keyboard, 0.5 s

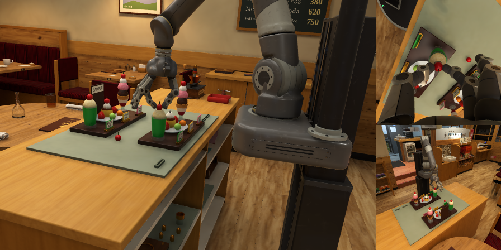R -87 274 1174, -2 100 0, -98 -2 -22, 17, tips 0 -21 176, 30 94 177, 0 19 177, -30 96 176. Base. Camera 444, 2 29 96, 100 -7 0

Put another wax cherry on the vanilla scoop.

> r4 z7 thumb 0 -12 3 middle 0 14 4
